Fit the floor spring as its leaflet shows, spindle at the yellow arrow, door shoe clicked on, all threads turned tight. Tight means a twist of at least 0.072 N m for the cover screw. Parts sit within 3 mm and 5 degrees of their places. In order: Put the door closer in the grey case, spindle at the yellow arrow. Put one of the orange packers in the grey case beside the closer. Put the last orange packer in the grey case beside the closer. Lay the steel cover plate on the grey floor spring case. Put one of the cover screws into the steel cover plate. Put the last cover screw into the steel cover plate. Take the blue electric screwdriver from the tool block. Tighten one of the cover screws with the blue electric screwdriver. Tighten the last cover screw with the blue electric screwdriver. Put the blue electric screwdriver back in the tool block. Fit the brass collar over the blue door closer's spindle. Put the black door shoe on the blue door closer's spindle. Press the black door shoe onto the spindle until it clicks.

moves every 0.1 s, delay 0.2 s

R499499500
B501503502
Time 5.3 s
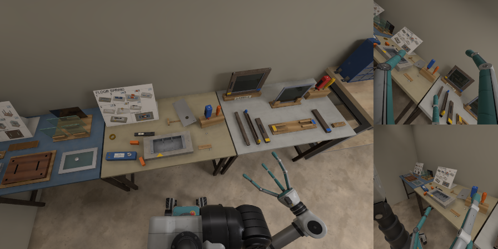C560 R588700309451507587586491550175t500404700i583548700m417548700e557743209

B505511508
B510523517
B515535525
B518545531
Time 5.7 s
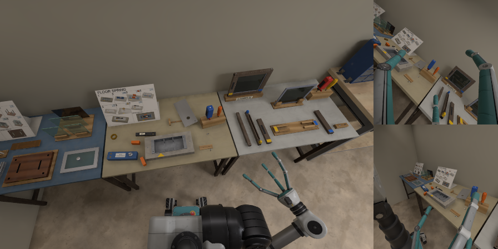C560 R586700309451506587586492550175t500404700i583548700m417548700e555743209

B521553537
B523558541
B525560543
R500500501 B525560544
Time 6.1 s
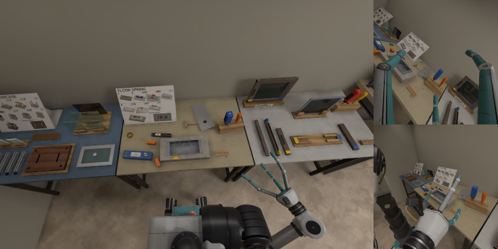C560 R584700309451507587586491550175t500404700i583548700m417548700e553743209

B524558543
B522554540
B520548535
B516540529
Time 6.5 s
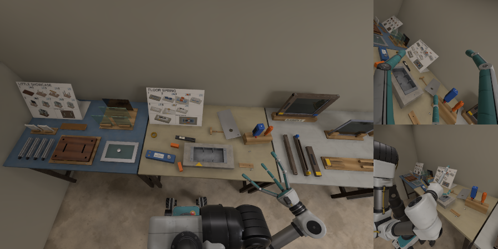C560 R587700309451507587586491550175t500404700i583548700m417548700e557744209

B512530522
B508519514
B504508506
hold
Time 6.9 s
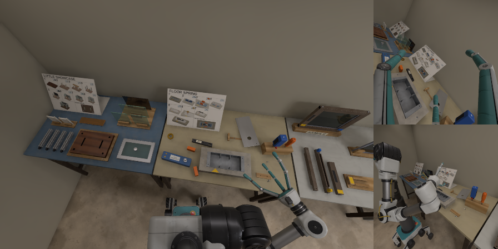C560 R590700309451507587586491550175t500404700i583548700m417548700e562744208

hold
hold
hold
hold
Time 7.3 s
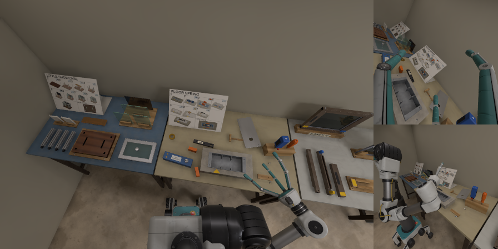C560 R589700309451507587586491550175t500404700i583548700m417548700e559743209

hold
hold
hold
hold
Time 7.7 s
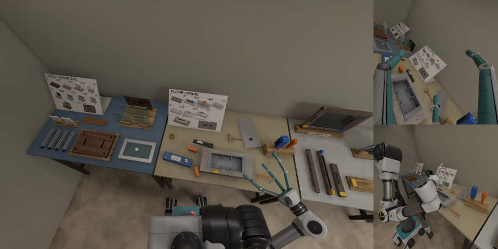C560 R588700309451507587586491550175t500404700i583548700m417548700e557743209

hold
R498499501
R497499503500499500500
R493499507500498501500
R489499512500496502500
R484499517500495503500
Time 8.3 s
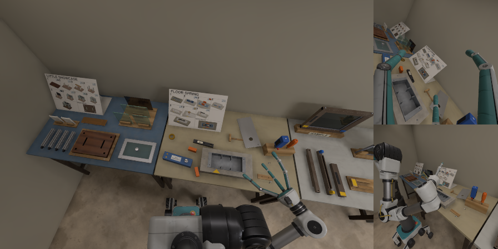C560 R587700309450507587586491550175t500404700i583548700m417548700e558744210

R479499522499493503500
R473498527499491504500e509507523
R466496532499489504500e510508529
R460495535499487505500e510509534
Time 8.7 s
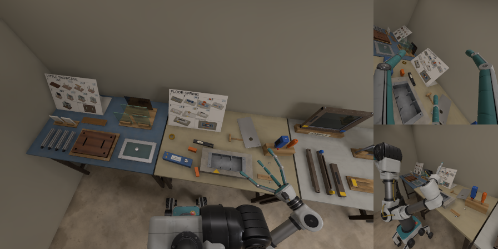C560 R583700314446506584584494554175t500404700i583548700m417548700e559745212

R454493537498485504500e512508536
R448492538498484504500e513507539
R441490537497482503500e513506543
R435488536496481502500e514504546
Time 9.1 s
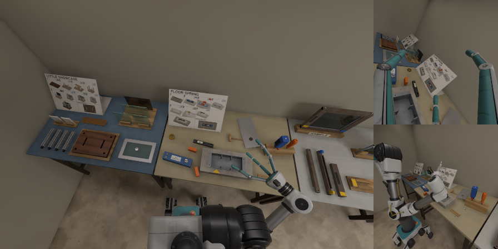C560 R570699324434503575575499566175t500404700i583548700m417548700e562747222

R429487532496480500500e514502549
R424486528495480498500e514500551
R420486523495479496500
R417487517495479494500
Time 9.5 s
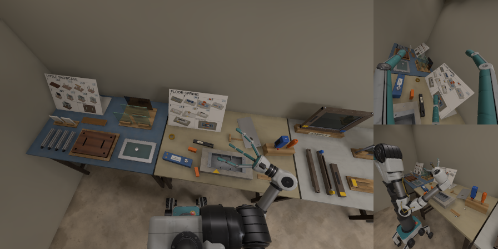C560 R546695337418504557557504582175t500404700i583548700m417548700e567749241

R416490510494479492500
R416493503494480489500
R417498496494481487500e515486554
R420503490494483485500e516483553
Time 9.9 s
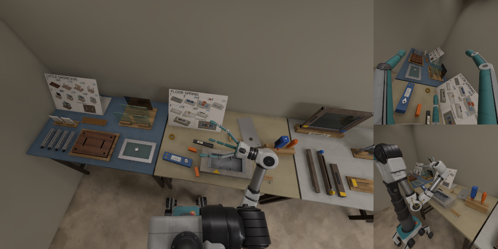C560 R518692341407513535536507593175t500404700i583548700m417548700e571747260

R425509486494485483500e515480552
R431515483494487481500e513477553
R437521482495489479500e512474552
R444527482496491477500e511471551
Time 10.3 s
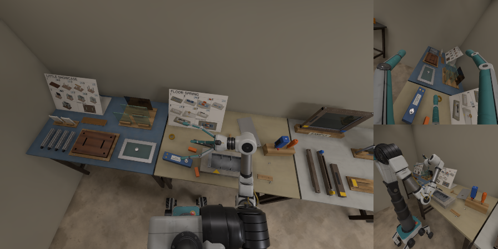C560 R492695337406532515518509598175t500404700i583548700m417548700e576741277

R453532484497494476500e511469549
R462537486498497475500e511467546
R471541489499499475500e511466543
R480543491500501475500e511465540
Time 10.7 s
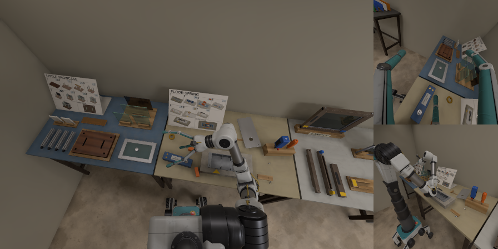C560 R475706331417556504511511599175t500404700i583548700m417548700e579731294

R489544494501503476500e511464536
R497544497503504477500e512464532
R504544501504505478500e512465528
R509542503505506479500e511466525
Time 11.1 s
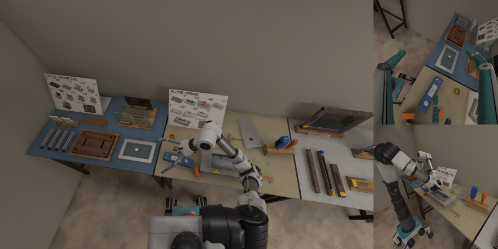C560 R470722329436577504515507599175t500404700i583548700m417548700e583720307

R514540506505507480500e511467522
R517536508505507482500e510469519
R520532509506507484500e510471516
R521528510506506486500e510473513
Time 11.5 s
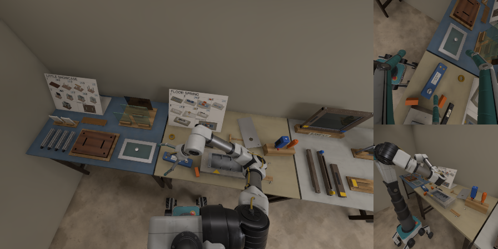C560 R474737331457589513523497597175t500404700i583548700m417548700e586709315

R521524510506506487500e509476511
R520520509505505489500e508479509
R518516508504505491500e507482507
R515512507503504493500e506486505
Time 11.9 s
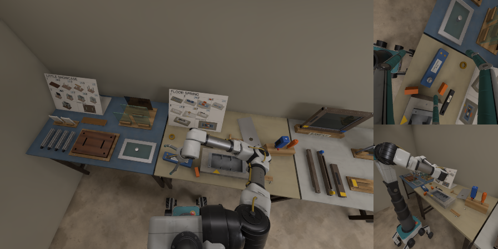C560 R483747335473594521529487595175t500404700i583548700m417548700e588701319

R511509505503503494500e505489504
R508506504502502496500e504492502
R504503501
hold
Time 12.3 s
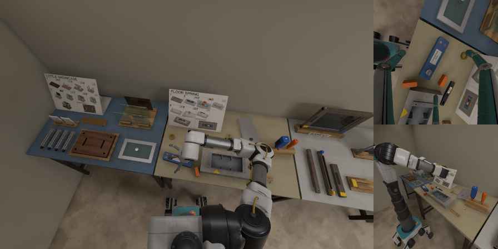C560 R488751338482595526532481593175t500404700i583548700m417548700e589697321

hold
hold
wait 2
R498498498
R497498498
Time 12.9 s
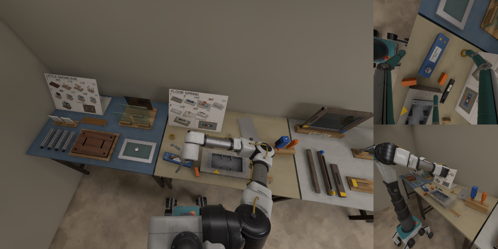C560 R489752338483595526532480593175t500404700i583548700m417548700e589696321

hold
hold
hold
R495510504498500498500t500503500i498499500m502499500
R491521509494500496500t500508500i493496500m507496500
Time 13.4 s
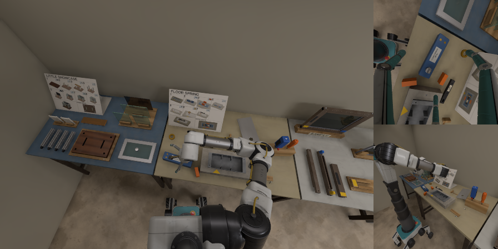C560 R489752338483595526532480593175t500404700i583548700m417548700e589696321

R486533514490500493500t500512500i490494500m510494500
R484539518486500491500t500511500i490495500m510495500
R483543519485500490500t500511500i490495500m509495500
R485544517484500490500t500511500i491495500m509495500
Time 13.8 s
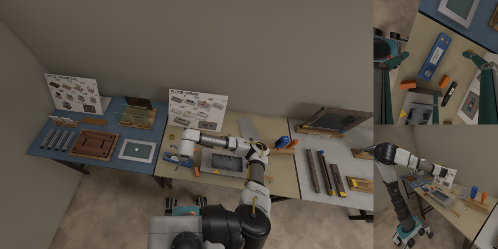C560 R486761342489598517531487594154t500417700i572542700m428542700e582699324

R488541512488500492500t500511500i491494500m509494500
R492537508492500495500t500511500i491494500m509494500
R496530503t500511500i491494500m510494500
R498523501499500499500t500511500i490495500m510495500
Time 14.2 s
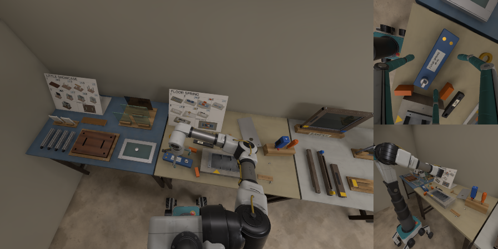C560 R483775345499600501530499595125t500432700i560535700m440535700e571702326

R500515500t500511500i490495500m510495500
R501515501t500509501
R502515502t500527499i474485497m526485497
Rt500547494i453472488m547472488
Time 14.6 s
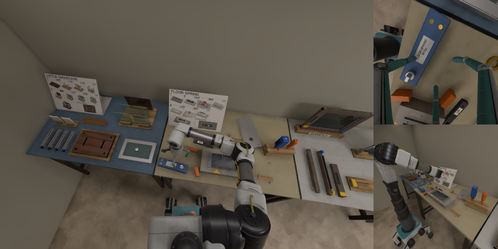C560 R482779346498600496530504595105t500435698i548528700m452528700e569704326

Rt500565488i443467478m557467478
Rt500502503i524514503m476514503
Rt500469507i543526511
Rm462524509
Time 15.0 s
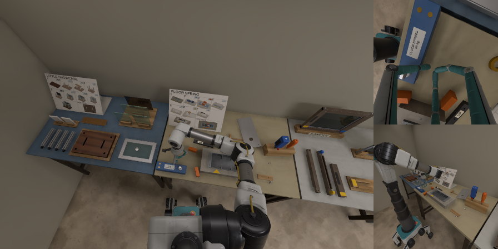C560 R483783346499600497531503595012t500480693i508503691m492503691e569705324

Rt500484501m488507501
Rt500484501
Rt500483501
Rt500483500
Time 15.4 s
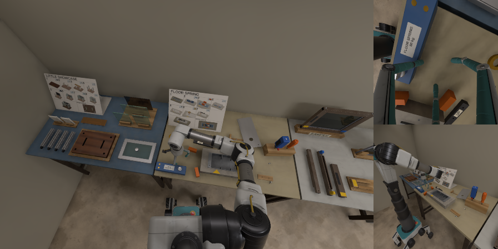C560 R483783346500600500531500595089t500455699i547527700m454527700e569705324

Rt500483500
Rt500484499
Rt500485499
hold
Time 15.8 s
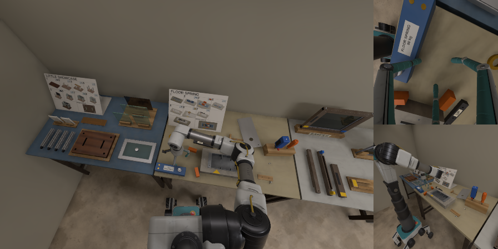C560 R483783346500600500530500595094t500447700i547527700m454527700e569705324

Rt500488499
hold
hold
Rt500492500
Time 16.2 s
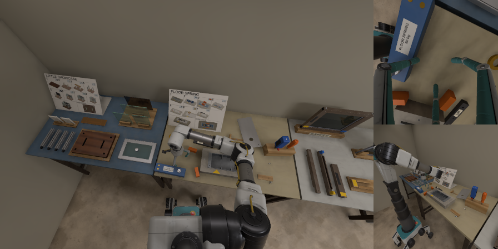C560 R483783346500600500530500595097t500443699i547527700m454527700e569705324

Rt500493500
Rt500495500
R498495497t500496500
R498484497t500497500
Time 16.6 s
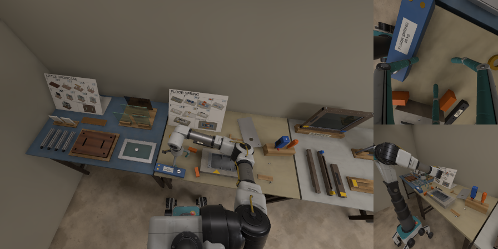C560 R483783346500600500530500595098t500441699i547527700m454527700e569705324

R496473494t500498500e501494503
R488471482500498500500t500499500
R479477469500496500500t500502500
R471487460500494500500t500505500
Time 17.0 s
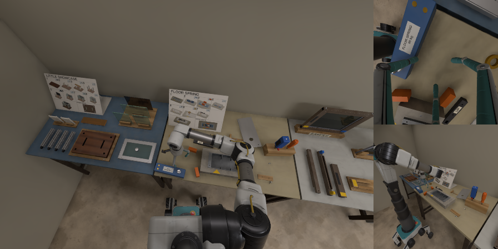C560 R482778345500600500530500595099t500440699i547527700m454527700e569704325

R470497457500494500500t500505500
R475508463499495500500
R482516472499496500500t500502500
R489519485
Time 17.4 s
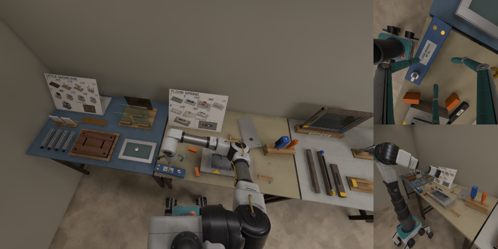C560 R474774333500600501524500597096t500445699i547527700m454527700e563704326

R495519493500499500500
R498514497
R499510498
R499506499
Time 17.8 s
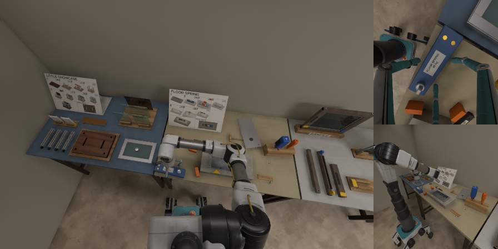C560 R471781328500600500522500598095t500446699i547527700m454527700e560708325

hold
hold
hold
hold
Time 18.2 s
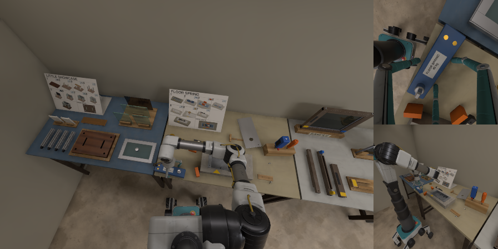C560 R471783328500600500522500598095t500446699i547527700m454527700e560709324

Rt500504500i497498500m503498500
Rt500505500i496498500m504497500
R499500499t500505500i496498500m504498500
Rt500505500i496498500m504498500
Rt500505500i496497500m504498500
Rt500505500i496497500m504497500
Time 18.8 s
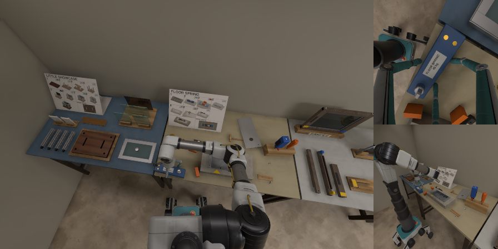C560 R471783328500600500522500598086t500451699i543525700m457525700e560709324

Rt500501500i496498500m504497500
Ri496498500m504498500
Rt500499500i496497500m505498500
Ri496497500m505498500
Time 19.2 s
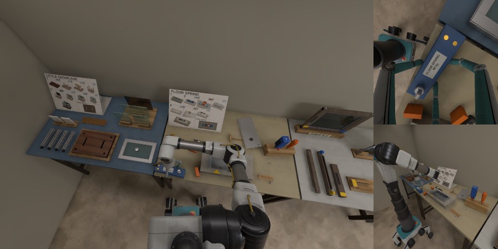C560 R470783328500600500522500598077t500455699i539523700m462522700e559709324

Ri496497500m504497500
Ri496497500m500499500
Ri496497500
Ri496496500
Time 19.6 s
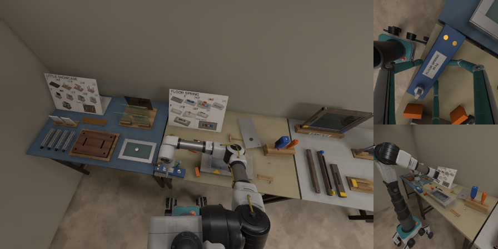C560 R470783328500600500522500598071t500454700i535521700m467520700e559709324

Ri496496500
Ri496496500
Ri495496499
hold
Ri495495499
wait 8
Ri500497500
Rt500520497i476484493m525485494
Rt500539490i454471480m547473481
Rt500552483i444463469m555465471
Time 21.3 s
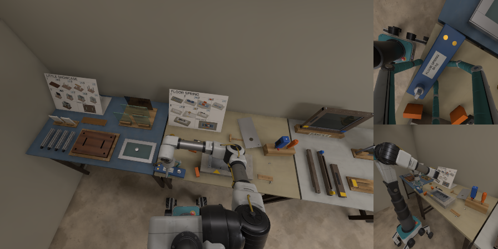C560 R470783328500600500522500598068t500454699i531521700m467520700e560709324

Rt500554482i464463477m535465478
Rt500552483i482462485m519463485
Rt500550484i484461485m517462485
Ri485460485m516461485
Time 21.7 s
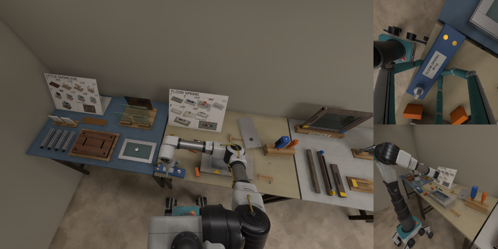C560 R471783328500600500522500598041t500456699i503518693m494518693e560709324

Ri487460486m515461486
Rt500551483i489459486m513460486
Ri490458486m511459486
Ri492458487m510459487
Ri493457487m508458487
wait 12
Rt500552482i493458488m508458488
hold
hold
hold
hold
hold
R499495498
R499492498
R501485498500502500500e502499500
R504478498500506500500
R513471500500513500500t500552484i470468477m532469478
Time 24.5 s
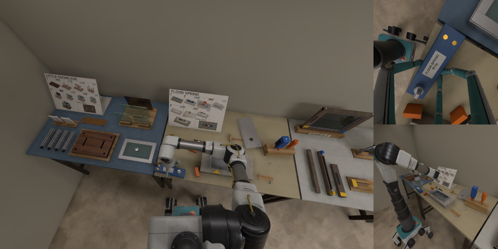C560 R471783328500600500522500598041t500455699i504517694m493517695e560709324

R524468501500520500500
R532465502500525500500i470471478m530473479
R534469501499528500500
R533474501499529500500t500554482m529470479
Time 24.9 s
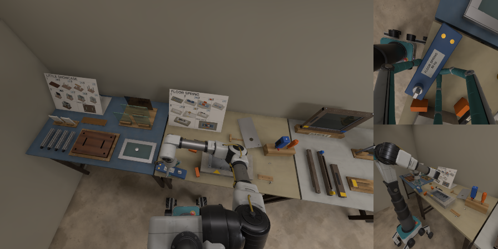C560 R476776328500600501537499593039t500453700i503515694m495515694e567708323

R531480500499529500500
R530483501500529500500
R528484501500529500500
R527486501500529500500
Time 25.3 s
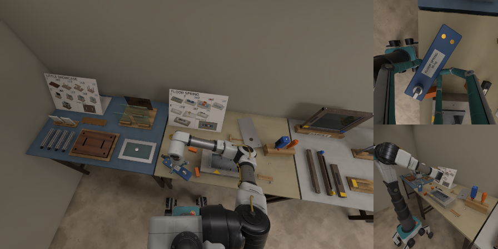C560 R487770328500600500565500576039t500453700i502515694m495515694e576707320

R527487500499529500500i472469478m528470479
R526487500499528501500e529492491
R526487500500528501500e529491491
R525487500500529501500e528492490
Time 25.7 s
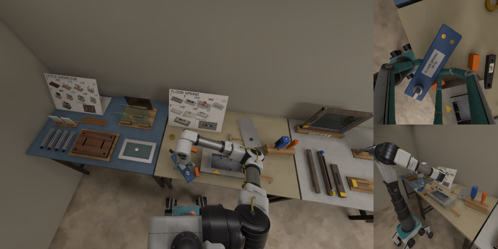C560 R497767329501600500586499550039t500453700i502515694m495515694e584707316

R525488500500529500500i471470477m530471478e526496488
R524488500499529500500e525498486
R524488500500529500500e524498486
R524488500500529501500e524498484
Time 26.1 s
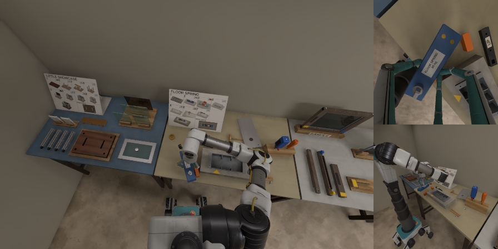C560 R505765329501600500598499519039t500453700i502515694m495515694e592706313

R524489501500529500500e524498484
R524489500500528501500e524497483
R524489500500528500500e523497484
R524489500501528500500e524496483
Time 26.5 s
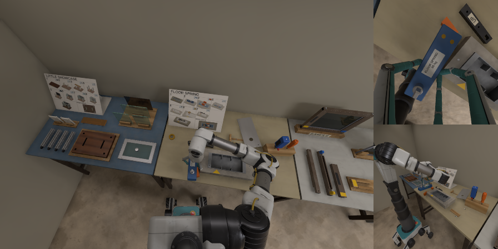C560 R512764330501600500599499490039t500453700i502515694m495515694e597706309

R524490500501529500500e523496483
R524490501501529501500e523495482
R524490500500529501500e523495481
R524490500500529501500e523494481
